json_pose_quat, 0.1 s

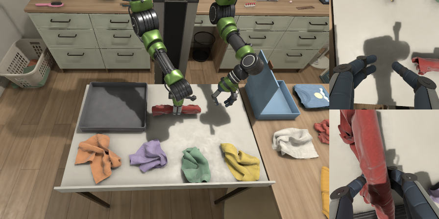R 452 -9 51, 11 0 -99, 99 -6 11, 17, tips 0 -34 148, 12 -1 146, -12 1 145. L 446 215 116, 17 0 -98, 0 -100 0, 29, tips 0 24 145, 12 -23 147, -12 -23 147. Base. Camera 979 -115 868, -55 5 -83, 4 100 3
{"right": {"position": [0.452, -0.009, 0.051], "rotation": [0.038, 0.727, 0.685, 0.038], "gripper": 0.017, "thumb": [0.000, -0.034, 0.148], "index": [0.012, -0.001, 0.146], "middle": [-0.012, 0.001, 0.145]}, "left": {"position": [0.446, 0.215, 0.116], "rotation": [0.001, 0.996, 0.000, 0.087], "gripper": 0.029, "thumb": [0.000, 0.024, 0.145], "index": [0.012, -0.023, 0.147], "middle": [-0.012, -0.023, 0.147]}, "base": [0.000, 0.000, 0.000]}

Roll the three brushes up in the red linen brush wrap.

{"right": {"position": [0.452, -0.008, 0.052], "rotation": [0.043, 0.726, 0.684, 0.044], "gripper": 0.002, "thumb": [0.000, -0.026, 0.147], "index": [0.012, -0.007, 0.144], "middle": [-0.012, -0.003, 0.144]}, "left": {"gripper": 0.030}}
